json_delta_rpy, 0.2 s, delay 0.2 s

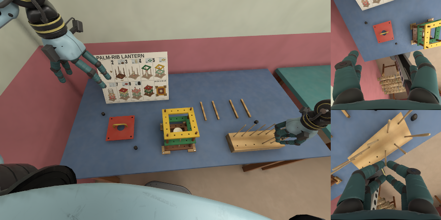R 418 -442 179, 0 0 -100, -34 -94 0, 3, tips 19 -10 130, 19 9 131, -19 7 131, -19 -6 131. L 382 310 435, 0 0 -100, 0 -100 0, 112, tips 19 66 131, 19 -66 131, -19 -66 131, -19 66 131. Base. Camera 122 12 720, 54 10 -84, 17 -98 0

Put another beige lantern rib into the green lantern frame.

{"right": {"position": {"x": 0.0, "y": 0.6, "z": 0.4}, "grip": 0.00, "index": {"index_x": 0.0, "index_y": -1.1, "index_z": 0.0}}}
